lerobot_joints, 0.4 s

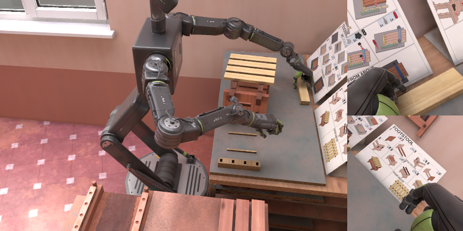R joints 79 73 -93 118 34 -35 58, 519 -261 940, 33 10 -94, 90 27 34, 35, tips 15 22 124, 24 72 125, 7 72 125, -10 40 66, -22 39 59. L joints 79 23 -103 35 101 -34 15, 718 235 829, 0 -20 -98, -100 -2 1, 38, tips 15 -11 124, 15 -83 125, 6 -43 74, -10 -40 66, -21 -39 60. Torso joints 410. Base. Camera 344 -1376 1972, -15 74 -65, 99 16 -4
{"right_j1.pos": 79.0, "right_j2.pos": 73.0, "right_j3.pos": -93.3, "right_j4.pos": 118.4, "right_j5.pos": 34.0, "right_j6.pos": -35.2, "right_j7.pos": 57.6, "right_grip.pos": 36, "right_thumb_x.pos": 14.7, "right_thumb_y.pos": 22.2, "right_thumb_z.pos": 124.0, "right_index_x.pos": 23.9, "right_index_y.pos": 72.2, "right_index_z.pos": 125.5, "right_middle_x.pos": 6.6, "right_middle_y.pos": 71.9, "right_middle_z.pos": 124.8, "right_ring_x.pos": -9.8, "right_ring_y.pos": 39.9, "right_ring_z.pos": 65.8, "right_little_x.pos": -21.7, "right_little_y.pos": 39.1, "right_little_z.pos": 59.3, "left_j1.pos": 79.1, "left_j2.pos": 22.9, "left_j3.pos": -102.9, "left_j4.pos": 34.7, "left_j5.pos": 101.1, "left_j6.pos": -33.6, "left_j7.pos": 15.3, "left_grip.pos": 39, "left_thumb_x.pos": 15.2, "left_thumb_y.pos": -10.6, "left_thumb_z.pos": 124.3, "left_index_x.pos": 14.9, "left_index_y.pos": -82.7, "left_index_z.pos": 125.2, "left_middle_x.pos": 6.4, "left_middle_y.pos": -43.5, "left_middle_z.pos": 74.5, "left_ring_x.pos": -9.6, "left_ring_y.pos": -39.8, "left_ring_z.pos": 66.1, "left_little_x.pos": -21.1, "left_little_y.pos": -39.3, "left_little_z.pos": 59.7, "t1.pos": 410.2, "forward.pos": 0.0, "left.pos": 0.0, "turn_left.pos": 0.0}

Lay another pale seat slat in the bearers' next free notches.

{"right_j1.pos": 79.0, "right_j2.pos": 73.0, "right_j3.pos": -93.3, "right_j4.pos": 118.4, "right_j5.pos": 34.0, "right_j6.pos": -35.2, "right_j7.pos": 57.6, "right_grip.pos": 36, "right_thumb_x.pos": 14.8, "right_thumb_y.pos": 22.3, "right_thumb_z.pos": 124.1, "right_index_x.pos": 23.8, "right_index_y.pos": 72.7, "right_index_z.pos": 125.5, "right_middle_x.pos": 6.6, "right_middle_y.pos": 72.0, "right_middle_z.pos": 124.8, "right_ring_x.pos": -9.8, "right_ring_y.pos": 39.9, "right_ring_z.pos": 65.4, "right_little_x.pos": -21.3, "right_little_y.pos": 39.1, "right_little_z.pos": 58.7, "left_j1.pos": 78.7, "left_j2.pos": 22.6, "left_j3.pos": -102.7, "left_j4.pos": 34.1, "left_j5.pos": 101.2, "left_j6.pos": -33.6, "left_j7.pos": 14.9, "left_grip.pos": 39, "left_thumb_x.pos": 15.1, "left_thumb_y.pos": -11.1, "left_thumb_z.pos": 125.0, "left_index_x.pos": 15.0, "left_index_y.pos": -83.1, "left_index_z.pos": 125.7, "left_middle_x.pos": 6.4, "left_middle_y.pos": -43.9, "left_middle_z.pos": 73.8, "left_ring_x.pos": -9.6, "left_ring_y.pos": -39.8, "left_ring_z.pos": 66.2, "left_little_x.pos": -20.9, "left_little_y.pos": -39.4, "left_little_z.pos": 59.8, "t1.pos": 410.2, "forward.pos": -0.1, "left.pos": 0.0, "turn_left.pos": 0.0}
